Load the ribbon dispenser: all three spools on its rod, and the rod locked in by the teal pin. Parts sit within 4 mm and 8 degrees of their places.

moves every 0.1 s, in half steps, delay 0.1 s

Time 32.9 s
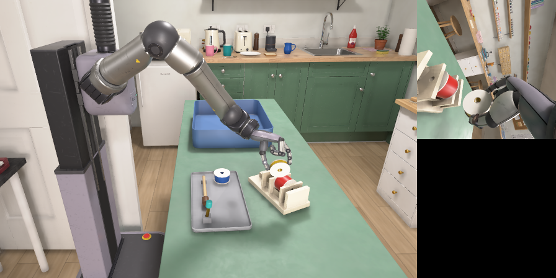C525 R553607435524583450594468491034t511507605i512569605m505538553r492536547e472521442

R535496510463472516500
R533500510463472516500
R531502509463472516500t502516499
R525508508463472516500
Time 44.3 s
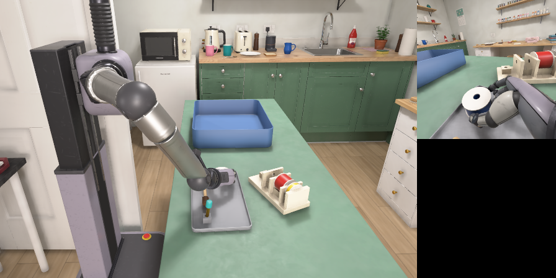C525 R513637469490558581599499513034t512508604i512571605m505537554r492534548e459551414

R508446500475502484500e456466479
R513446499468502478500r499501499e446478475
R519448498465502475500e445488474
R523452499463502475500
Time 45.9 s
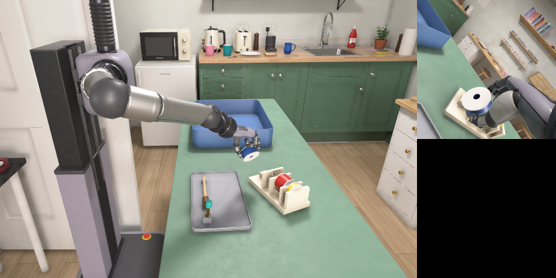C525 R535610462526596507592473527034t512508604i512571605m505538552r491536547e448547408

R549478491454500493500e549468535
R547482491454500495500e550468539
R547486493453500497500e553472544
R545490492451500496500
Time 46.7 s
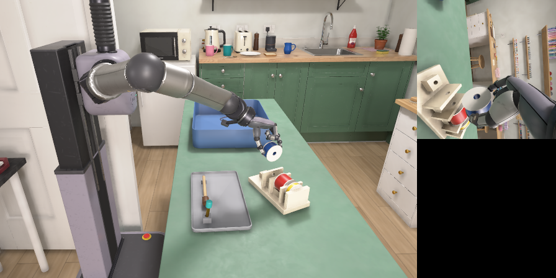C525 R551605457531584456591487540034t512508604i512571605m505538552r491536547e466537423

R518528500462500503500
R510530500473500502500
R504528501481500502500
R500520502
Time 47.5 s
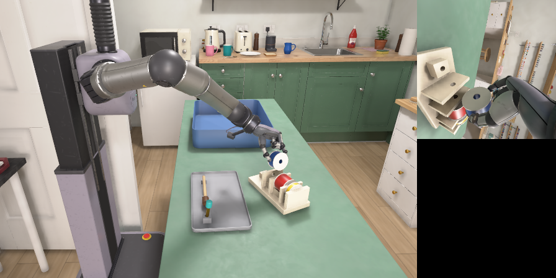C525 R556612456529570434591500541034t512508604i512571605m505538552r491536547e475537434

hold
R497498503
hold
hold
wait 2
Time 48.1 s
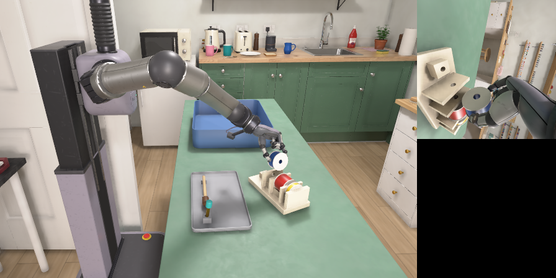C525 R556613456529570435591500541034t512508604i512571605m505538552r491536547e475538434

R498508501500502500500
R497516503502502500500
R497522503
R497520503
R497514505502500500500
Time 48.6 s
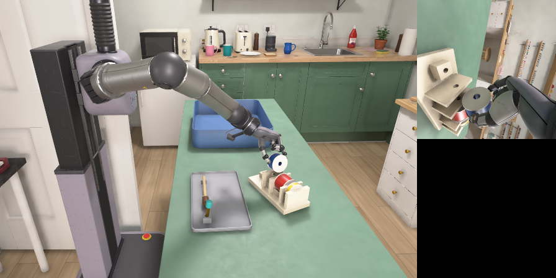C525 R555615456529570435591500540034t512508604i512571605m505538552r491536547e476539434

R496508509504500501500
R497506505509500504500
R500508502513500505500
R501508494515500506500
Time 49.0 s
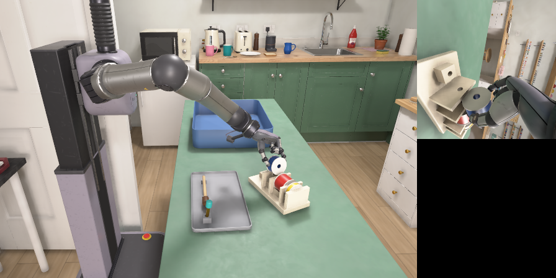C525 R555617457528572437591500540034t512508604i512571605m505538552r491536547e476540434

R502510492517500506500
R502512492517500506500
R501518494515500508500e493514486
R501522494517500508500
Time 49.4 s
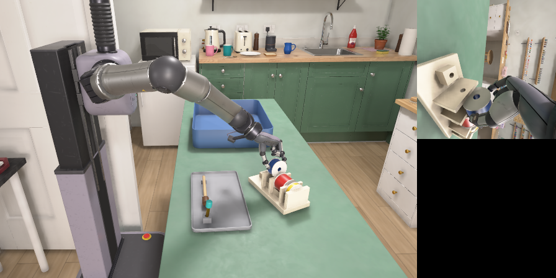C525 R556620456525579444591500540034t512508604i512571605m505538552r491536547e475541432

R501526494520500509500
R501526496522500510500
R500526498520500509500
R500518500515500506500
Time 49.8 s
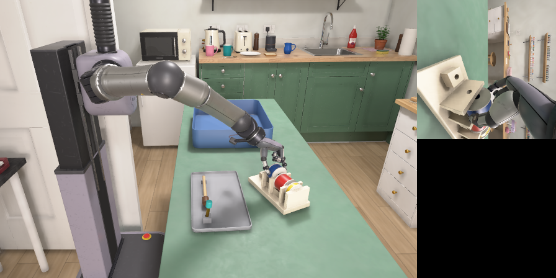C525 R556624455521586453591500540034t512508604i512571605m505538552r491536547e475544430

R500512502507500504500t501513499i501488499
R500506502t500504500i500496500
Rt500499500i500501500
R498502501t500498500i500502500
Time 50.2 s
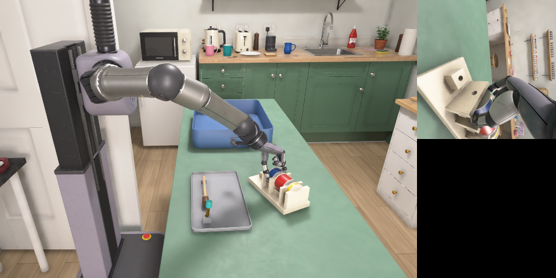C525 R556627455518589459592500540035t512508604i512571605m505538552r491536547e475545430

Rt500497500i500503500
Rt500496500i500504500
Rt500493500i500506500m500499504r500499504
Rt500495500m500498506r501498505
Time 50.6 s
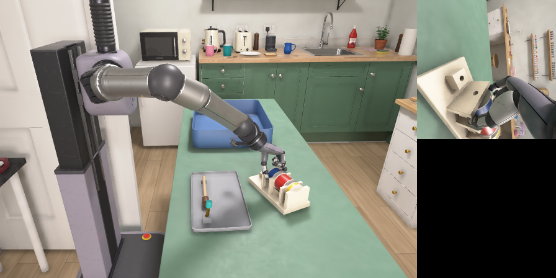C525 R556628455518589459591501540039t512504604i512574605m505538552r491536547e475545430

Rm500499507r501498506
Rt501499500m500500506r500499504
R500496502r500500504
R500490502m500500503
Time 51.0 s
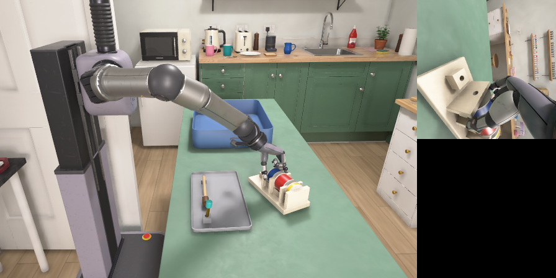C525 R556628455518589459591501540046t512499604i512579605m505536559r492534552e475545430

R498482501
R494468501504502499500
R484454496508504500500
R468442488516508502500
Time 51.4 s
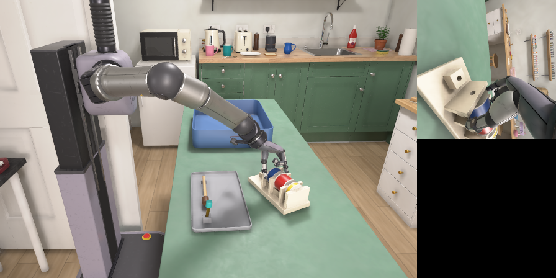C525 R556626455518590459592500540046t513499604i512579605m505536562r492534555e474544430

R447438479522510503500t500504500i501496500e436472441
R421446469530514505500t500512500i501488500e412488421
R398458461534516506500i500488500
R383476457535518507500t500511500i500488500
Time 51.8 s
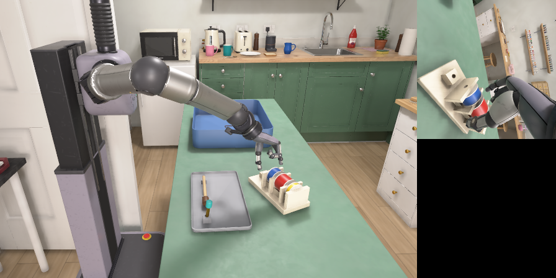C525 R550617452515593467593497536044t513501604i513577605m505536562r492534555e465539421

R375490455535516507500t500508500i500495500
R373506455535516508500t500502500i500496500
R373516457535516508500t500502500
R376528460535518510500t500502500
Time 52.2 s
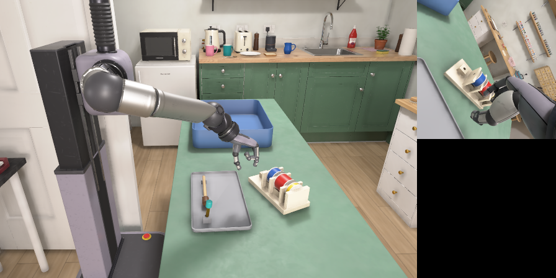C525 R528614444509599488597494524024t513514605i513564605m505536562r492534555e441546406

R383538464533516510500t500504499i500495499m500500499e339656500
R396550469532516512500t500502500i500499500m499500500
R412556471528516511500t500505499i500495499m500500499
R435558478524514510500t500500501i500502500m500500501
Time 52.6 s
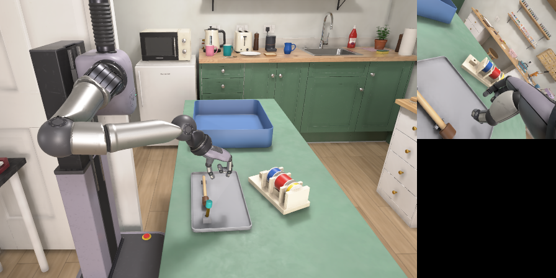C525 R508619438504600508599495514020t513516604i513561605m505536562r492534555e414571403

R458552486518510509500t500499500
R479540493511506507500
R492528498505504503500
R498516501
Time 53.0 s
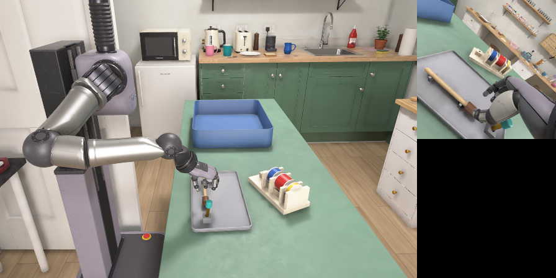C525 R499628435500598520600499507021t513516604i513562605m505536563r492534555e403578407

hold
hold
hold
R501504502
R501512502500500502500
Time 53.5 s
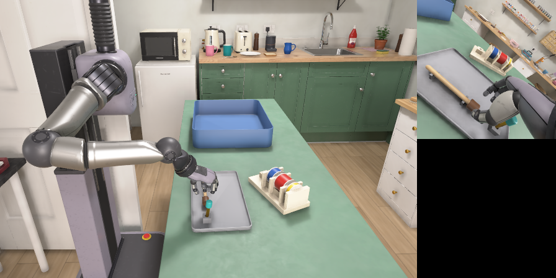C525 R498630435500598521600499506021t513516604i513563605m505536563r492534555e403579407

R501524502
R501534502
R499536504
R499534504t500504500i500497500e508504500
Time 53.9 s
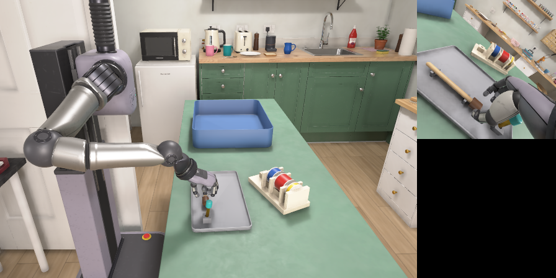C525 R498634435499598521600500506021t513516604i513563605m505536563r492534555e404578407

R499524504t500512500i500489500e504506501
R501516502e504506501
Rt500503500i500496500
Rt501507498i501493498m500500499r500500499
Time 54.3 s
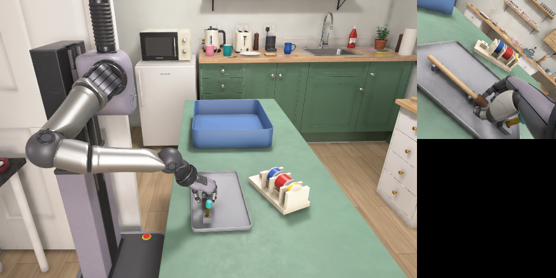C525 R498639435499598521600500506013t513522604i513557605m505536563r492534555e405579406

Rt502518494i503483494m500500497r500500497
Rt503527489i504475489
Rm500500497
Rt503526489i504475489m500500497r500500498
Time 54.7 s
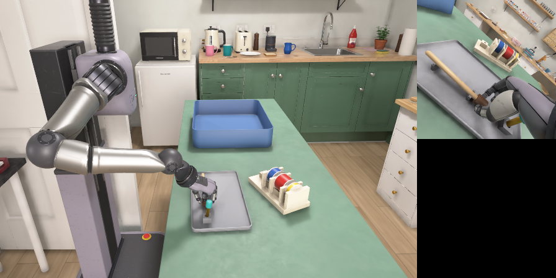C525 R498639435499598521600500506008t513525604i513554605m505536561r492534554e405579407

Rr500500498
Rm500500497r500500498
Ri505475489r500500498
hold
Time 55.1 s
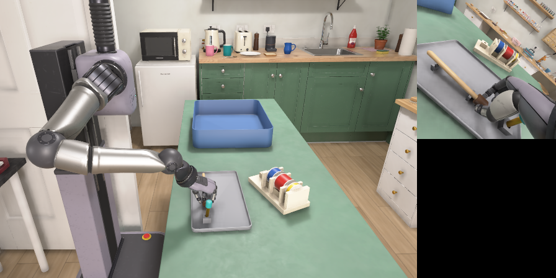C525 R498639435499598521600500506007t513526604i513554605m505537557r492534551e405579407

R500496502m500500498r500500498
R500490502
R501482502501502502500
R501472502503508505500m500501498r500501498
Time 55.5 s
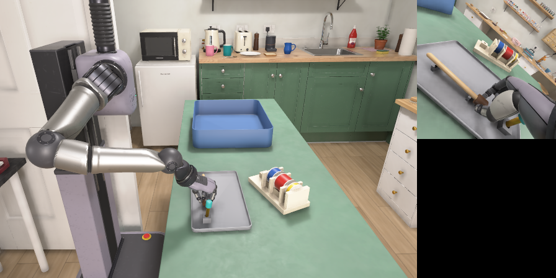C525 R498638436499598521600500506007t513526604i513554605m505537555r492534549e405579407

R505466505508516508500
R506464510512524511500
R509466514515530516500
R512470519518534519500
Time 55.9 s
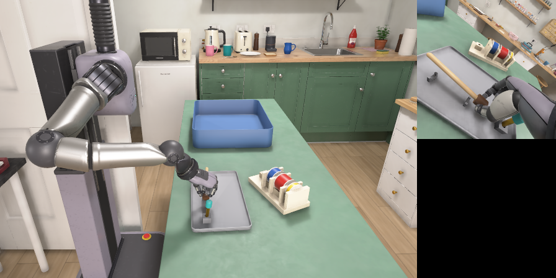C525 R499633436496596526600505496007t513526604i513554605m505538553r492535547e406578406

R515472524518538519500
R516476528518540519500e535488492
R517478531518540519500
R518480535518542519500
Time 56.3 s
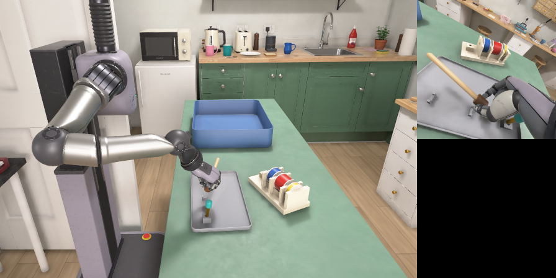C525 R501628441492592538595518475007t513526604i513554605m505538553r492535547e410576405

R520482538516542518500
R521482540514542518500
R523484543514542518500
R523486543515544516500
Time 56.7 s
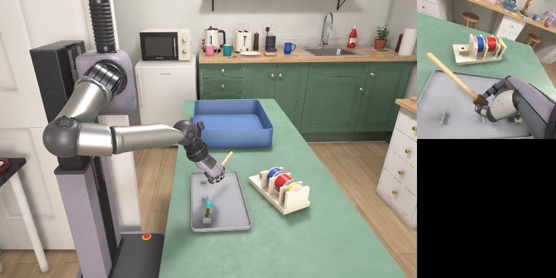C525 R504625447493587548584531455007t513526604i513554605m505538553r492535547e419569403

R523488543515546516500
R522488544513546515500
R524488547513544515500
R523490549513544515500
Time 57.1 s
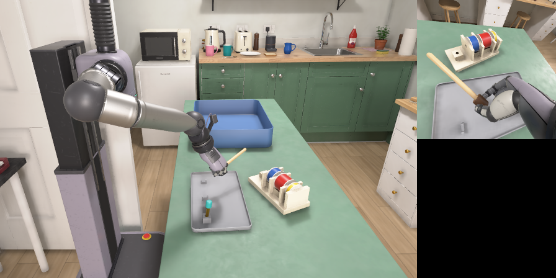C525 R508623454498583555568541440007t513526604i513554605m505538553r492535547e435548404

R523492549511544515500
R523492549511546515500
R523492551509546514500
R523494551509546513500
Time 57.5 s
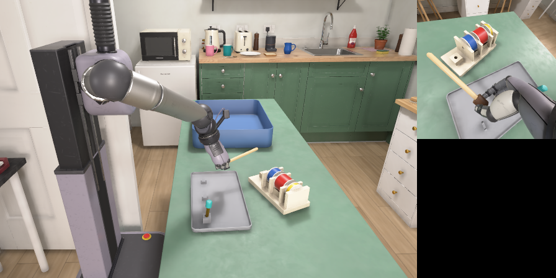C525 R512622462506580560547551428007t513526604i513554605m505538553r492535547e448539410

R523494549507546512500
R523496549505546512500
R523496549505546512500
R523496549505546512500
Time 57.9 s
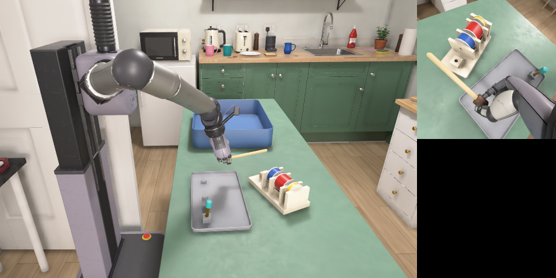C525 R517621471518577561518558421007t513526604i513554605m505538553r492535547e458535418

R525496549503548511500
R525496549503548511500
R525498549502548511500
R523500549502546509500
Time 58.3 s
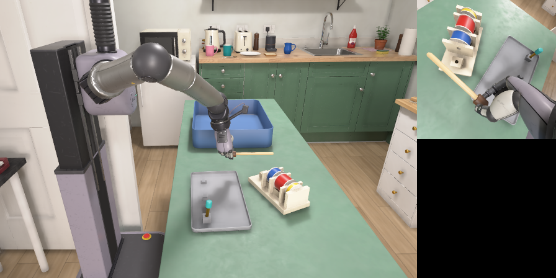C525 R522621479529578556491560421007t513526604i513554605m505538553r492535547e467532427

R522502546500546508500
R522502546500546508500
R524502545500548508500
R524504545498548508500
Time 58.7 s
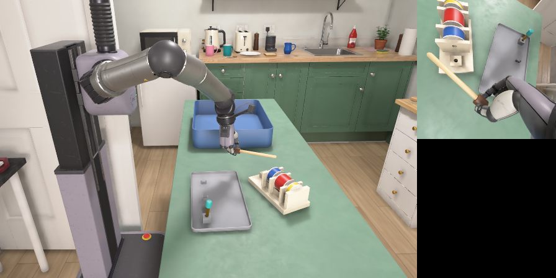C525 R527621487539579547466559427007t513526604i513554605m505538553r492535547e475532437

R525504541498548508500
R522508538496548507500
R523508534496548507500
R520512529494546507500
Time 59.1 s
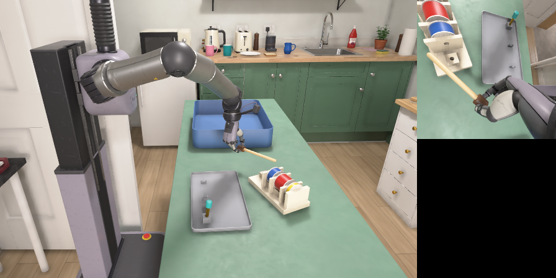C525 R531623493547582533444556439007t513526604i513554605m505538553r492535547e481534447

R519514523494546507500
R519518517495544505500
R517520508493540504500
R513520499495532503500
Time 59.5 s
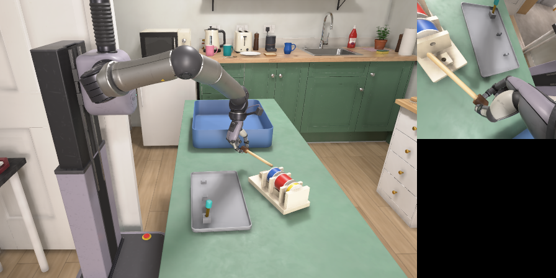C525 R535626496550585517427552455007t513526604i513554605m505538553r492535547e485538456

R508518494496524501500
R506514493
R503508497498506500500
R500504498
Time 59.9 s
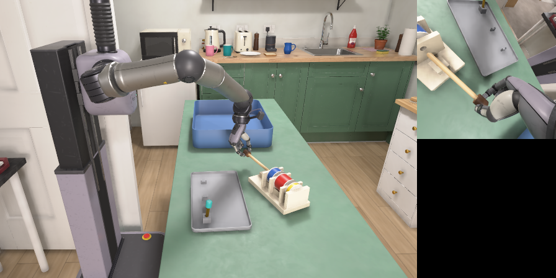C525 R537629495551586508421550464007t513526604i513554605m505538553r492535547e487541459

hold
hold
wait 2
R503498497498502500500
R506498491
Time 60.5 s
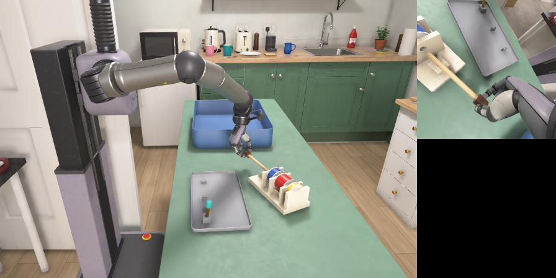C525 R537629494551586508421550464007t513526604i513554605m505538553r492535547e487542460

R508498485498502500500
R509498482498502500500
R507498481
R506498483
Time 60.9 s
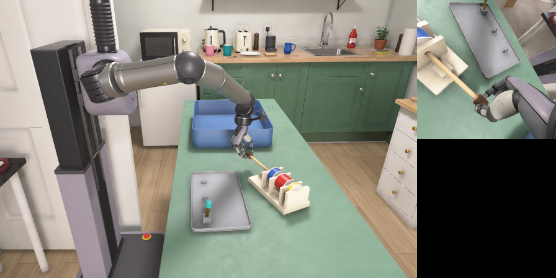C525 R538629492551586506421550465007t513526604i513554605m505538553r492535547e487542459

R503498488
R501498494
hold
hold
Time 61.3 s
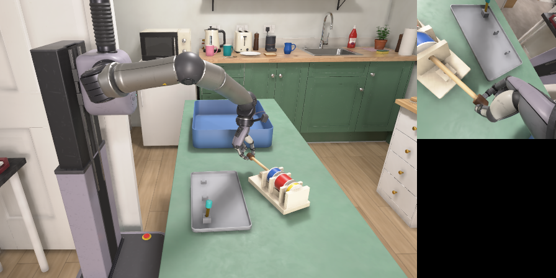C525 R539629490551586506421550465007t513526604i513554605m505538553r492535547e487542458

hold
R501498494
R506498485
R514498468
R519498457
R523498448
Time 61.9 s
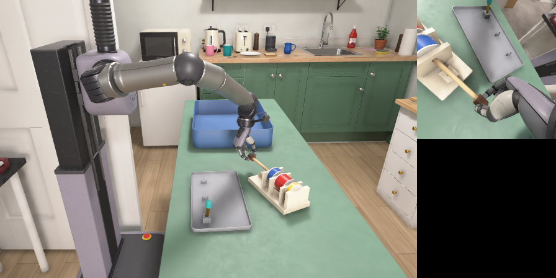C525 R540629488551586506421550465007t513526604i513554605m505538553r492535547e486543457

R523498446
R524498444
R523496446
R523496446
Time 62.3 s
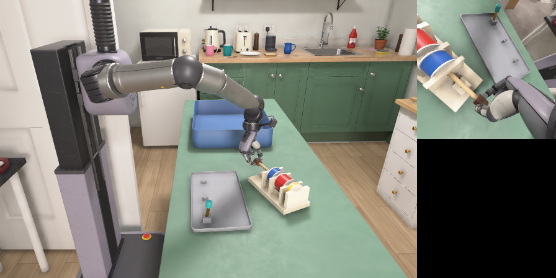C525 R545629478551586506421550465007t513526604i513554605m505538553r492535547e486544453

R523498446
R523498448
R520498453
R515496463
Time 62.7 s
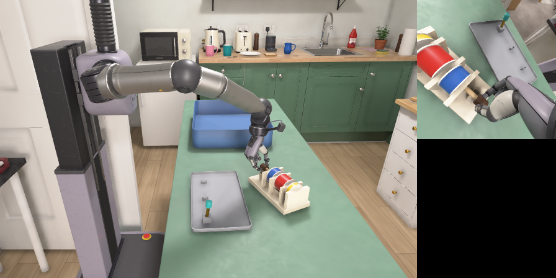C525 R549629468551586506421550465007t513526604i513554605m505538553r492535547e485546450

R510498474
R506498483500500498500
R504498491t503519493i504481493r500501500
Rt501507498i501493498
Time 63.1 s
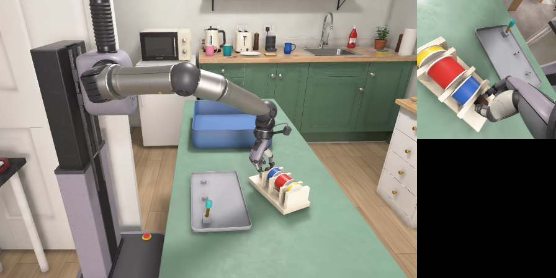C525 R552629463551586506421550465007t513526604i513554605m505538553r492535547e485548449

R501496496500500500500t500499500i499501500r500499500
Rt500498500i499502500r500499500
R501498496t500497500i499503500
Rt500496500i500503500
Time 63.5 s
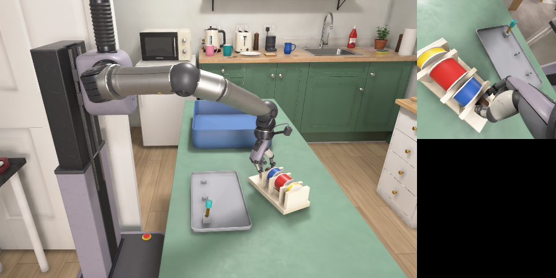C525 R552629462551586506421550465009t512525604i513556605m505538553r492535547e485548448

Rt501491500i500507500m500499504r500499504
Rt500493500i500504500m500500505r500500505
Ri500503500m500500505r500500506
Rm500500505r500500505
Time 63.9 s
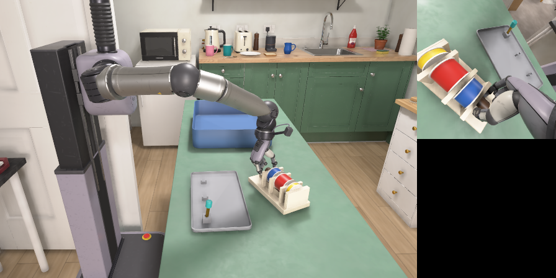C525 R552629462551586506421550465019t513518604i513562605m505537556r492534550e485548448

Rm500499504
R497498503
Rm500500502r500500501
hold
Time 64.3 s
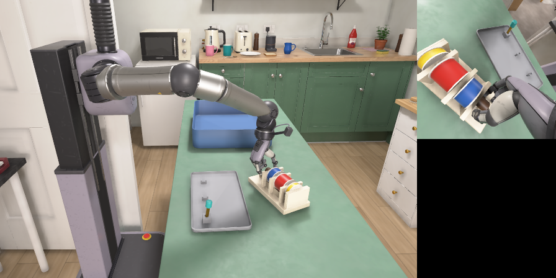C525 R552629462551586506421550465021t512516604i513562605m505536561r492534555e485548448

hold
R495492505
R492484506
R484472508496498499500
R473460510490498500500
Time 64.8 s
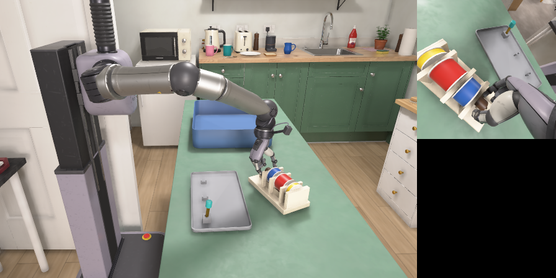C525 R551628462551586506421550465021t512516604i513562605m505537562r492534555e485547448

R454450503482496500500
R437444495473492500500
R421446479465490500500t501505500i501495500
R408452463461490501500t500501500i500499500
